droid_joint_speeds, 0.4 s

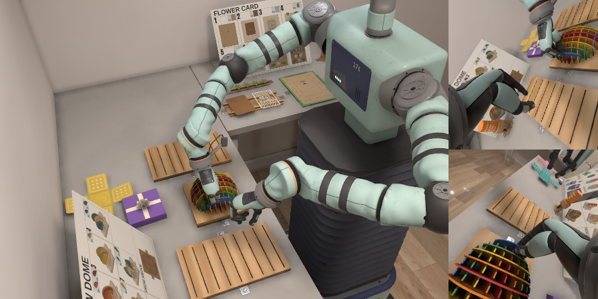R joints 75 17 -70 57 115 -73 -11, 505 52 77, -19 -14 -97, 14 98 -17, 0, tips 12 35 105, 14 45 106, 6 37 55. L joints 63 77 -66 117 79 -56 50, 486 228 170, 0 0 -100, -88 48 0, 8, tips 13 -24 104, 13 -53 105, 5 -37 63. Torso joints 282. Base. Camera 721 826 972, -23 -71 -66, -94 33 -4

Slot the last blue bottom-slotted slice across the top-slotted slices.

[0.04, -0.01, -0.11, 0.07, -0.18, 0.04, 0.12, 0.99, 0.003, -0.001, 0.000, 0.000, 0.000, 0.000, 0.000, 0.000, 0.000, 0.00, 0.00, 0.00, 0.00, 0.00, 0.00, 0.00, 0.90, 0.000, 0.000, 0.000, 0.000, 0.000, 0.000, 0.000, 0.000, 0.000, 0.000, 0.000, 0.000, 0.000]
